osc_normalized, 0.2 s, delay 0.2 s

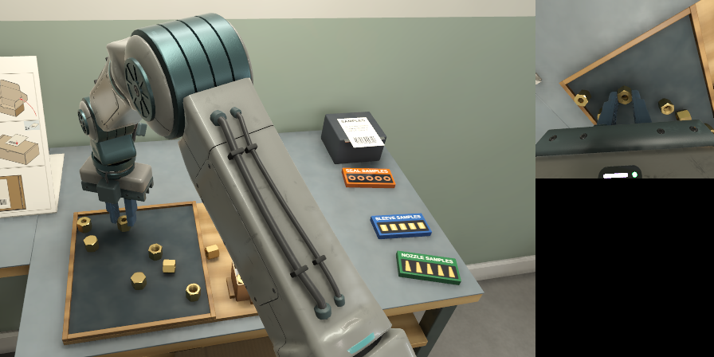R 627 216 856, 1 0 -100, -41 -91 0, 21. Base. Camera -36 171 1509, 72 -25 -65, -25 -96 9

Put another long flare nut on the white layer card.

[-0.182, -0.244, 0.051, -0.008, 0.001, 0.104, 0.77, 0.000, 0.000, 0.000]
